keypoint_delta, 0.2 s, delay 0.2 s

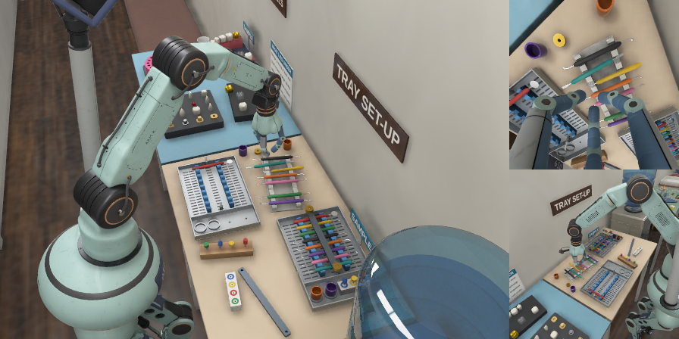R 23 1059 1257, 4 100 0, 66 -3 -75, 19, tips 0 -23 146, 13 8 147, -13 8 146. Base. Camera 1168, -1 67 74, 100 2 0

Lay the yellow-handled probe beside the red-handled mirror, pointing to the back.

R523521499510500499487501495t500501500i500500499m499500500 B500500500
